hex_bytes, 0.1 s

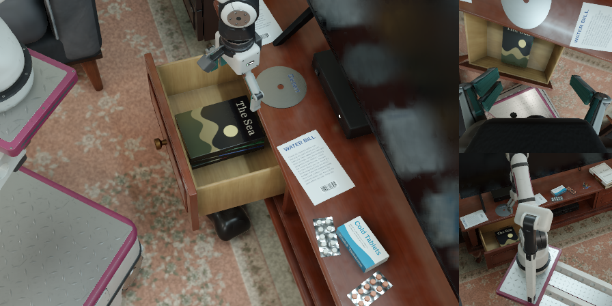R 24 1129 845, 0 100 0, 56 0 -83, 120. Camera 1457, 1 85 52, 100 -1 0

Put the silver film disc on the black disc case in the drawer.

90378A87B807800842000
